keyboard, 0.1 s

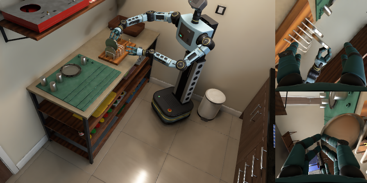R -137 1061 1700, -42 23 -88, 13 97 19, 0, tips 18 -6 130, 19 6 130, -19 8 131, -19 -6 131. L 24 1133 1628, -97 10 23, -22 -75 -62, 112, tips 19 66 131, 19 -66 131, -19 -66 131, -19 66 131. Base. Camera 2128, 7 72 69, 100 -10 0

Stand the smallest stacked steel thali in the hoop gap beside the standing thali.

R> d1 f6
